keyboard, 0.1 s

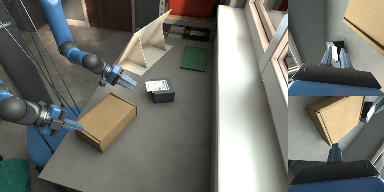R -245 590 424, 69 69 20, 44 -63 65, 0. L -55 616 690, 85 51 -15, -47 85 23, 27. Base. Camera 738, 0 71 71, 100 0 0

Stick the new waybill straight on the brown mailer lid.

R> d1 r2 s6 L> d5 w6 k1 q4
